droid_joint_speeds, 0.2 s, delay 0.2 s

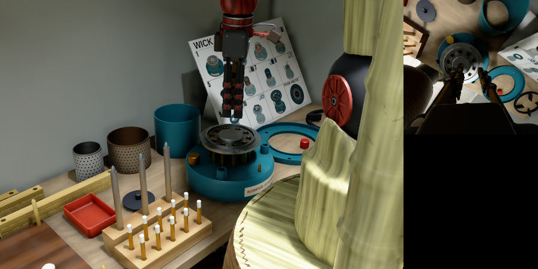R joints 36 10 29 105 2 36 -68, 433 -285 179, 1 1 -100, 51 -86 0, 36. Torso joints 266. Camera -80 435 564, 57 -68 -46, -77 -64 -1

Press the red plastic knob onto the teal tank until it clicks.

[0.39, 0.23, 0.01, -0.21, 0.00, -0.05, -0.06, 0.73, 0.000]
